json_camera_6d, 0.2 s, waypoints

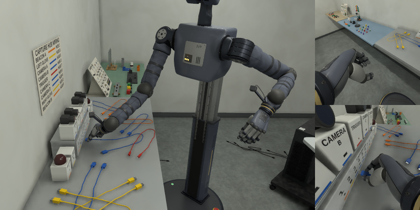R -375 183 1378, -65 72 25, -9 -40 91, 1, tips 15 33 124, 16 59 126, 6 40 64, -9 38 59, -20 38 54. L 364 130 1090, -53 69 49, 33 -36 87, 30, tips 15 -24 124, 21 -69 125, 4 -69 125, -12 -70 122, -27 -72 109. Base. Camera 776, 5 -92 -40
{"right": {"position": [-0.375, 0.183, 1.378], "rotation": [-0.758, -0.568, -0.322, -0.087, -0.402, 0.912], "gripper": 0.001, "thumb": [0.015, 0.033, 0.124], "index": [0.016, 0.059, 0.126], "middle": [0.006, 0.040, 0.064], "ring": [-0.009, 0.038, 0.059], "little": [-0.020, 0.038, 0.054]}, "left": {"position": [0.364, 0.130, 1.090], "rotation": [-0.781, -0.624, 0.034, 0.328, -0.363, 0.872], "gripper": 0.030, "thumb": [0.015, -0.024, 0.124], "index": [0.021, -0.069, 0.125], "middle": [0.004, -0.069, 0.125], "ring": [-0.012, -0.070, 0.122], "little": [-0.027, -0.072, 0.109]}, "base": [0.000, 0.000, 0.000]}

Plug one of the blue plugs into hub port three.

{"right": {"position": [-0.387, 0.183, 1.376], "rotation": [-0.756, -0.577, -0.309, -0.071, -0.397, 0.915], "gripper": 0.000, "thumb": [0.021, 0.072, 0.103], "index": [0.025, 0.019, 0.101], "middle": [0.006, 0.040, 0.064], "ring": [-0.010, 0.038, 0.058], "little": [-0.019, 0.038, 0.054]}, "left": {"position": [0.365, 0.130, 1.091], "rotation": [-0.782, -0.622, 0.032, 0.327, -0.367, 0.871], "gripper": 0.029, "thumb": [0.015, -0.024, 0.124], "index": [0.021, -0.069, 0.126], "middle": [0.004, -0.069, 0.125], "ring": [-0.012, -0.070, 0.122], "little": [-0.027, -0.072, 0.109]}, "base": [-0.001, 0.000, 0.000]}
